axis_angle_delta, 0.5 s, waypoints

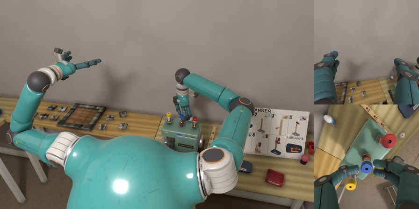R 537 -64 222, 0 -1 -100, -81 -59 1, 28, tips 0 -24 129, 12 21 131, -12 22 131. L 416 342 567, 98 -17 -7, -17 -99 -2, 126, tips 0 75 145, 12 -74 147, -12 -74 147. Base. Camera -401 -199 985, 78 22 -59, 24 -97 -4

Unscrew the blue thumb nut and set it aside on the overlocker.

right position: 0.0 -0.1 -0.1; rotation: -0.01 -0.01 -1.00 58.3; gripper: 2.8; thumb: 0.0 0.1 0.0; index: 0.0 0.0 0.0; middle: 0.0 0.0 0.0
left position: 0.0 0.0 0.0
base: 0.0 0.0 0.0
